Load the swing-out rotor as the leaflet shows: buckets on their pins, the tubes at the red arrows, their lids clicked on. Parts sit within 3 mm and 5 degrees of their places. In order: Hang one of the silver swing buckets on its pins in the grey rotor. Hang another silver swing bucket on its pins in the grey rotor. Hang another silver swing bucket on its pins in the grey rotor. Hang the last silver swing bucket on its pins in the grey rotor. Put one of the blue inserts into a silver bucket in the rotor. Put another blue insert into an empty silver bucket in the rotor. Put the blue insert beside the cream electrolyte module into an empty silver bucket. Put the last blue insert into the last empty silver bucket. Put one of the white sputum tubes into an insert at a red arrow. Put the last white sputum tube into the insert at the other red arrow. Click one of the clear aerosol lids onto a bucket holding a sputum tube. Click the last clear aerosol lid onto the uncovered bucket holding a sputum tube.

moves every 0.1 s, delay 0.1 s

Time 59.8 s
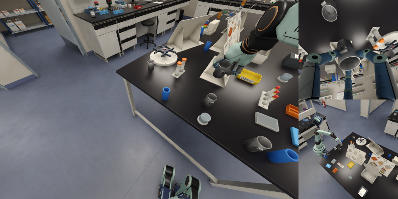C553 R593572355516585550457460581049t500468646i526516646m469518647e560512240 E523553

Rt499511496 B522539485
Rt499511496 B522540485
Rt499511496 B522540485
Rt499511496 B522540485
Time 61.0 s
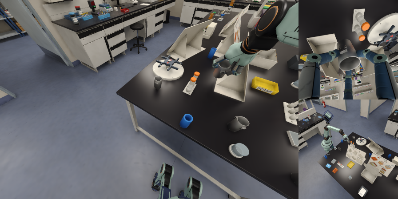C553 R593572355516585550457460581049t500469646i526516646m469518647e560512240 E523553

Rt499511496 B521538485
Rt499511497 B520537486
Rt499511497 B520537487
B520536487
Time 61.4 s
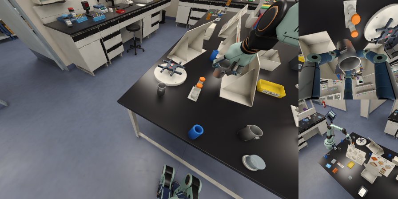C553 R593572355516585550457460581049t500469646i526516646m469518647e560512240 E523553

Rt499511496 B519534487
Rt499511496 B518534487
Rt499511496 B518533488
Rt499511496 B518532488
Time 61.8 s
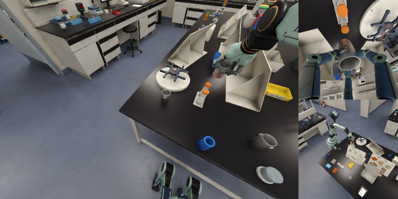C553 R593572355516585550457460581049t500469646i526516646m469518647e560512240 E523553

Rt499511496 B517532488
Rt499511496 B516531489
Rt499511497 B516529490
Rt499511497 B515528490
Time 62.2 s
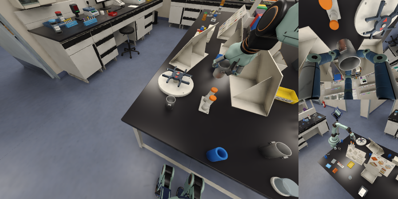C553 R593572355516585550457460581049t500469646i526516646m469518647e560512240 E523553

B514526490
Rt499511496 B514525490
Rt499511496 B513523491
Rt499511496 B512522492
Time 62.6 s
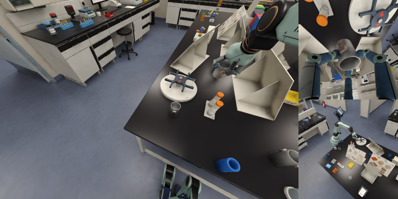C553 R593572355516585550457460581049t500468646i526516646m469518647e560512240 E523553

Rt499511496 B511521492
Rt499511496 B510520493
Rt499511496 B510518494
Rt499511497 B509516494
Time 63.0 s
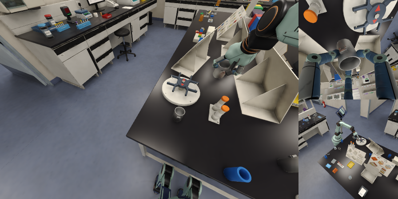C553 R593572355516585550457460581049t500469646i526516646m469518647e560512240 E523553

Rt499511497 B508515494
B507513495
Rt499511496 B506512496
Rt499511496 B505510496
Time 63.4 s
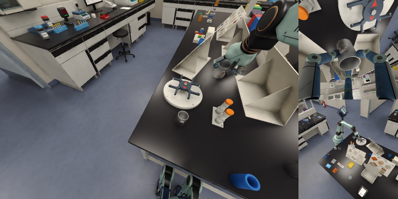C553 R593572355516585550457460581049t500468646i526516646m469518647e560512240 E523553

Rt499511496 B504508497
Rt499511496 B504506498
Rt499511496 B503505498
Rt499511496 B502504499
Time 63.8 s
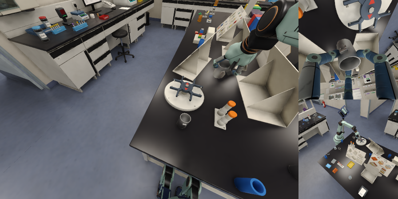C553 R593572355516585550457460581049t500469646i526516646m469518647e560512240 E523553

Rt499511497
Rt499511497
hold
Rt499511496
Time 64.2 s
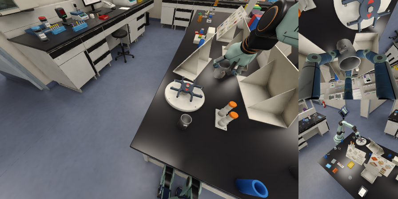C553 R593572355516585550457460581049t500468646i526516646m469518647e560512240 E523553

Rt499511496
Rt499511496
Rt499511496
Rt499511496
Rt499511496
Rt499511497
hold
R497507498498500502500t499511496
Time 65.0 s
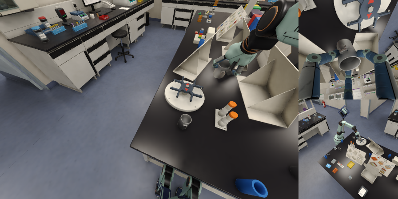C553 R593572355516585550457460581049t500469646i526516646m469518647e560512240 E523553

R492518496495500505500t499511496
R486531493491499509500t499511496
R482542491487499513500t499511497
R484538492487499512500t499511497
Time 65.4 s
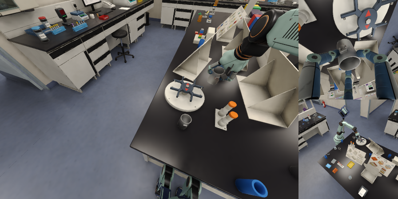C553 R589582352507591541461464585049t500469646i526516646m469518647e561513243 E523553

R488529494491499509500t499511497
R493515496496500505500t499511496
R497505498t499511496
Rt499511496
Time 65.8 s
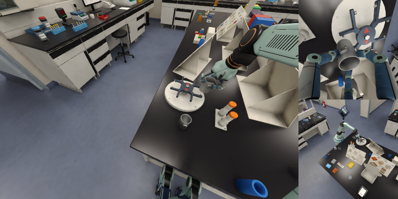C553 R584593350496595531464470588049t500469646i526516646m469518647e563517249 E523553

Rt499511496
R501500500t499511496
R504505501t499511496
R508513503t499511496
R505520503t499511496
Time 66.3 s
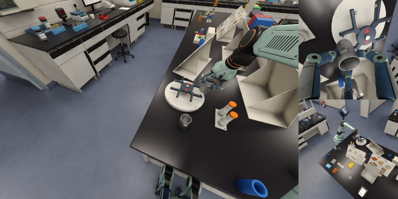C553 R585594350496595531464470588049t500469646i526516646m469519647e563517249 E523553

R499523503t499511496
R494523502t499511496
R493523502t499511496
R495519502t499511496
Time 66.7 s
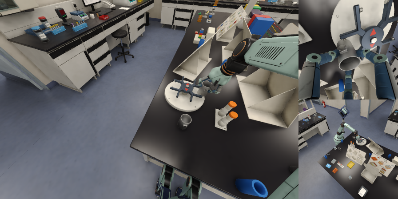C553 R585604352496595531464470588049t500469645i526516646m469519647e564519253 E523553

R498513501t499511497
R499509500t499511497
R500508499t499511496
R500507499t499511496
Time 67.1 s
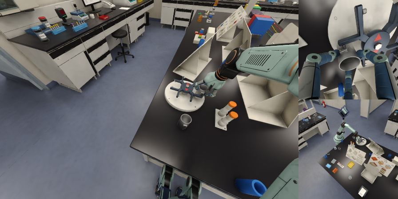C553 R583611352496595531464470588049t500469646i526517646m469518647e564520255 E523553

Rt499510497
Rt499509497i476491490m535487483
Rt499509497
hold
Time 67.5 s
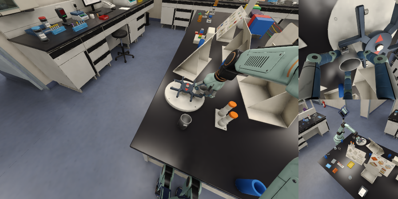C553 R583612352496595531465470588050t500470645i524520646m467518647e564520255 E523553

R500495500500499500500t499509497i477490490m535488483
R500486500t499509497
R500478500
R500475500t499510497m534487483
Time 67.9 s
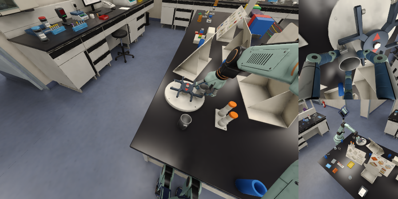C553 R583608352496595531464470588049t500469645i526517646m468519647e564520254 E523553

R500475500t499510497i475493490
R500474500501500500500t499510497m534486483
R503479498502500500500t499510497
R508486495504500499500t499510497
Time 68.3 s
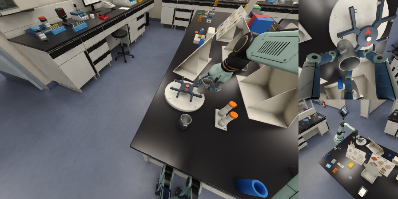C553 R583597352496595532464469588049t500469645i526517646m469519646e563518251 E523553

R508492495t499510496
Rt499510496
Rt499510497
Rt499510497
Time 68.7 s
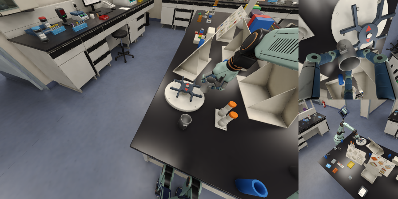C553 R586594351497594535464466587049t500469645i526517646m469519646e563516248 E523553

Rt499510497
R500506500499501501500t499510497
R501515501497504502500t499510497
R499521502497504502500t499510497
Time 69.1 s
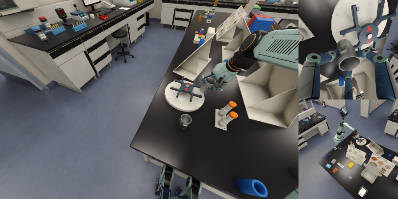C553 R586596351496594534465467588049t500469645i526517646m469519646e563517249 E523553

R494521502t499510497i474494490
R492521502t499510497
R494520502t499510497
R497517502t499510497
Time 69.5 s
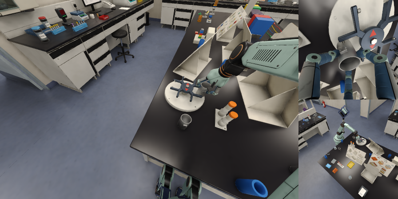C553 R584606352496595532468468589049t500469645i526517646m469519646e564519252 E523553

R499511501t499510497m533486483
R499509499t499510497
R499509499t499510497
R500506500t499510497
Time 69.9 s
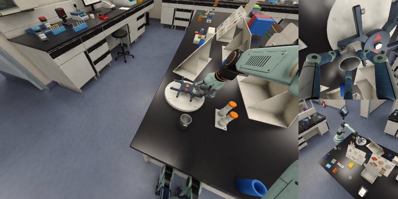C553 R583611352496595532468468589050t500469645i526517646m468519646e564520254 E523553

Rt499510497m534488484
Rt499510497i476492490
Rt499510497
R500500500t499509497i479491492m530486486
Rt499504499i490497497m515495495
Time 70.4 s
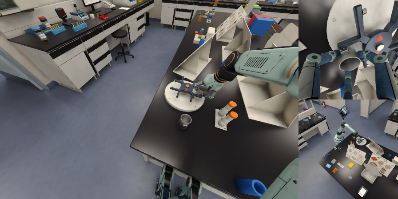C553 R583613352496595532468468589050t500469645i525518646m467518646e564520255 E523553

Rt500499500i500501500m499500500
Rt500498500i502502500m498502500
Rt500496500i504503500m496503500
Rt500486500i514507500m489507500
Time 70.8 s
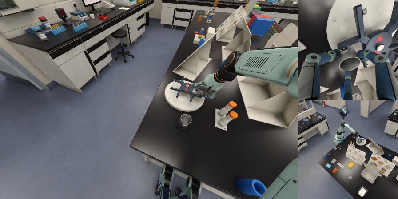C553 R583613352496595532468468589054t500467645i527519646m466519646e564520255 E523553

Rt500482501i518508500m487508500
Ri514505500m492505500
Ri508502500
Rt500497500
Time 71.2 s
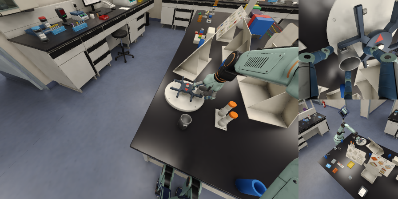C553 R583613352496595532468468589085t500450646i543526646m455526647e564520255 E523553

hold
Ri502500501
hold
R500491500i502500501
R500477500
R503461496500503500500
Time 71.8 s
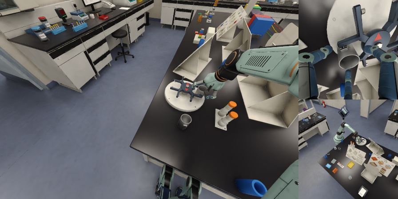C553 R583610352496595532468468589088t500448646i545526647m455526647e564520254 E523553

R509451489501505499500i500500499
R521455475503508496500
R533471460506511494500
R539486452508514493500
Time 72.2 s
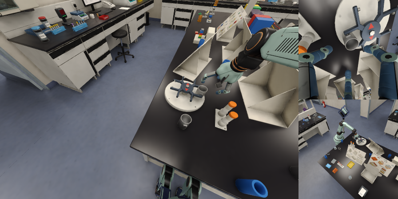C553 R590591344503593536476466591088t500448646i545526646m455526647e562514244 E523553

R542496449508515492500
R543502448506516493500
R544504448504517496500
R544504449502517498500
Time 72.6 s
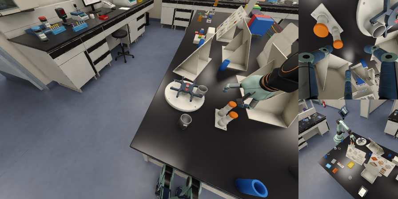C553 R609589322520588544493457590088t500448646i546526646m455526647e556507225 E523553

R544504450500518500500
R544504449499519502500
R544505449499519502500
R545504449500519502500
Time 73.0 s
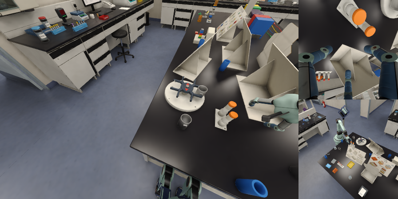C553 R628591299530587538518456588088t500448646i546526646m455526647e551506219 E523553

R544504450500520502500
R545505449500521501500
R545505449501520501500
R545504449502520500500
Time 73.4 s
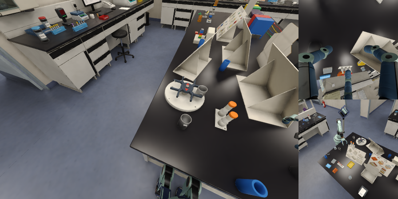C553 R648592277537588530543455578088t500448646i546526646m455526647e551506221 E523553

R545504449502520500500
R544505450501519500500
R545505449501519499500
R545505449502519499500
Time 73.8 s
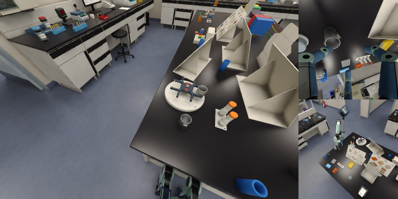C553 R667594254544587521564453561088t500448646i546526646m455526647e559507224 E523553

R545505449502518499500
R546505449502517500500
R545504450502516500500
R545504450503515500500
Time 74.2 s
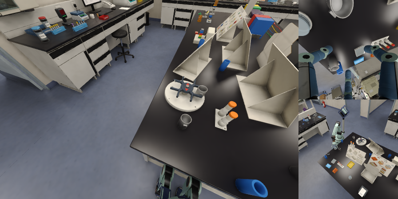C553 R687595231548587513578451540088t500448646i546526646m455526647e573510224 E523553

R545505448504514501500
R545505449505512500500
R543505451505510499500
R534504461504507499500
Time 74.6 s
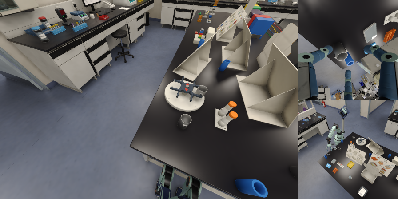C553 R706597209549587510584450521088t500448646i546526646m455526647e591516218 E523553

R524503473502504498500
R514502485501502498500
R505501494500501499500
R501500499
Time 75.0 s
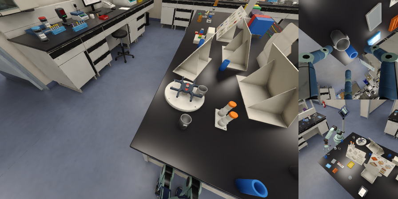C553 R715598198550586510585449515088t500448646i546526646m455526647e601522212 E523553

hold
Rt500503500i497499500m502499500
R503505503t500505500i495498500m504498500
R507513505t500505500m504498500
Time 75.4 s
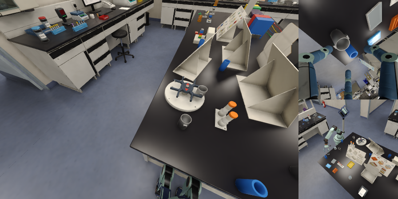C553 R715598198551586509584448515086t500449646i544525646m455526647e602522212 E523553

R506523504t500505500i495497500m504498500
R502532502t500505500i496497500m504498500
R500533501i496498500m504498500
R500529500t500504500i494497500m506496500
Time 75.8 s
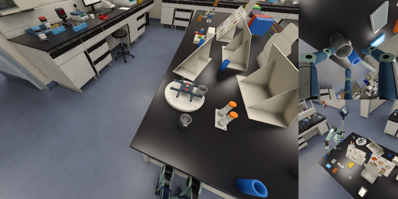C553 R717611200551586509584449515073t500456646i539522646m461523647e607526212 E523553

R500522500t500501500i499500500m501499500
R500516500m501499500
R499509500
Ri501500500
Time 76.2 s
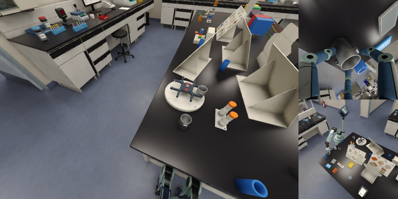C553 R717618200551586509584449515069t500458646i537522646m463521647e609527212 E523553

R500500500
hold
Rt500502500i498499500m502499500
Rt500505500i496498500m504498500
Rm504498500
Rt500505500i496498500m505498500
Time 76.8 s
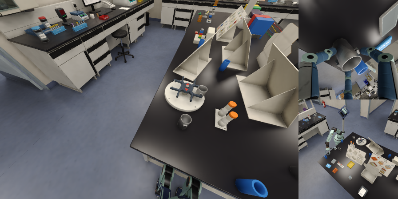C553 R717619200551586509584448515066t500459646i536521646m464520647e609528212 E523553

Rt500505500i496498500m505497500
Rt500500501i496498500
Rt500499500i501500500m504497500
Rt500506499i494496499m507496498
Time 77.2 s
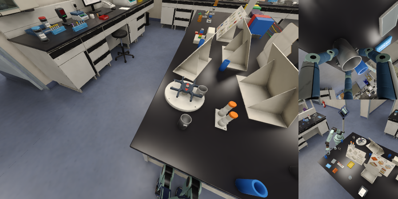C553 R717619200551586509584448515057t500463647i532519646m469518647e609528212 E523553

Rt500516495i483490494m517490493
Rt500523492i474485489m526485488
Rt500522492i474484488m526485487
R500495500
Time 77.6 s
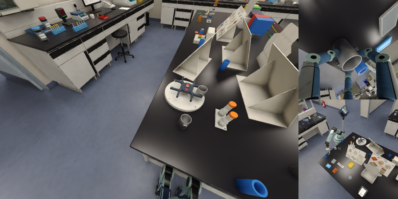C553 R717619200551586510584449515052t500466646i530518646m472516646e609528212 E523553

R500487500i474484488
R501483500i473485488m524487489
R500483499
R500488500
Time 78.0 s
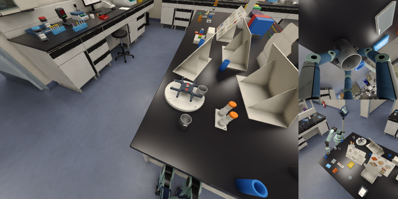C553 R717613200551586509584449515050t500467646i531517646m473515645e607526212 E523553

hold
hold
Rm525488490
R500499500
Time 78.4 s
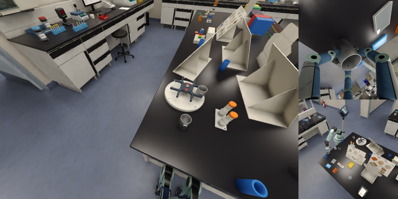C553 R717611200551586509584448515050t500467646i531517646m473515645e606526212 E523553

R499490500499499500500
R498478500499498500500
R490464500498497500500
R480453500495495500500i472486488m525489489
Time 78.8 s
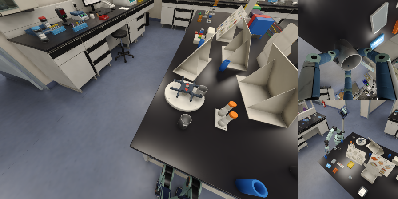C553 R716605200550586509584449517050t500467646i531517646m473515646e605524212 E523553

R464456505493494500500
R451469512493494500500
R445480522493492499500
R445489530494491500500
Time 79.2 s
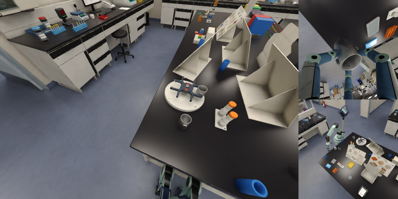C553 R699588204551586505581450530050t500468646i531518646m473516646e588514216 E523553

R446495536496490501500
R448498538497489502500
R449499539498489504500
R449500541499488505500t500518493i471486487
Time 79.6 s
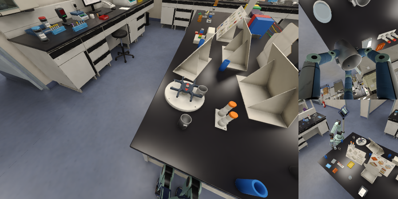C553 R675586219549587508576453545050t500468646i531518646m473516646e564508223 E523553

R449500541499487505500
R449500542499486504500
R449500542499485504500
R449500542500485504500
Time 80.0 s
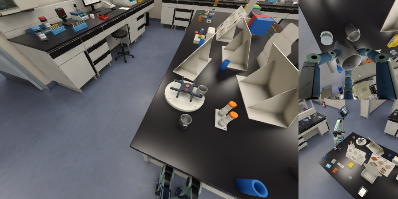C553 R653586238542589514568458561050t500468646i531518646m473516646e545506222 E523553

R450500540500486504500
R450500540500486504500i471487487m526489489
R449500542500485504500
R450500541500484504500
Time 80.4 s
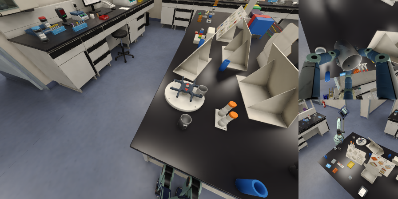C553 R631586256534591521555462574050t500468645i531518646m473516646e532506214 E523553

R450500541501485503500
R450500541501485503500
R449500541502485503500
R450500541502485503500
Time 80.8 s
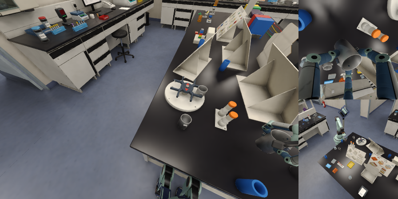C553 R608586274526592528539463585050t500468645i531518646m473516646e530506201 E523553

R449500542503486503500
R448500543503486502500
R449500542503486502500
R449501541504487503500
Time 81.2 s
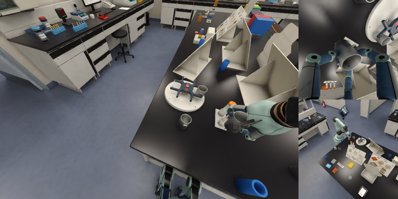C553 R586586293518592535521461590050t500468645i531518646m473516646e541506193 E523553

R449500543504487504500
R451500543503487505500t500517494m526490488
R453500547502488506500
R457501550501489506500
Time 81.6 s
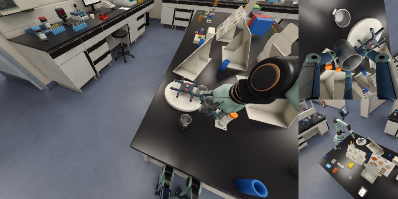C553 R564586312506591541506458591050t500468645i531518646m473516646e552505201 E523553

R470504553500490506500
R485508554500492505500
R495514542501494503500i470488486
R499520522501496501500
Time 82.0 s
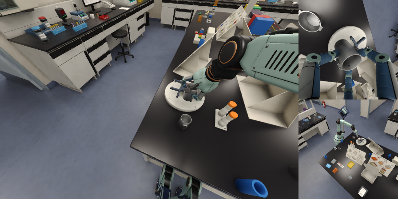C553 R554588334494591540498460591050t500469645i531518646m473517646e555507223 E523553

R500516508501497501500
R500507502
R500501500501500500500t500515494m527490488
hold
